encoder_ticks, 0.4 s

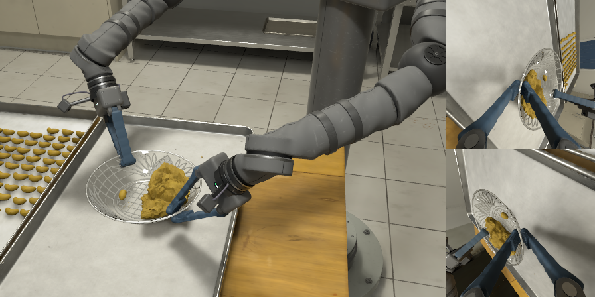R joints 53 23 -55 55 107 -71 49, 689 -101 47, 19 62 -76, -23 -72 -65, 2. L joints 58 25 -69 52 115 -54 25, 722 104 46, 32 -63 -71, -4 -76 65, 2. Camera 1169 659 708, -59 -56 -58, -69 72 0
2654,2313,1421,2675,3269,1240,2609,2,2712,2332,1261,2640,3356,1433,2332,2

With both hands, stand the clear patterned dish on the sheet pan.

2650,2304,1421,2658,3261,1248,2595,23,2706,2318,1267,2617,3359,1436,2318,0
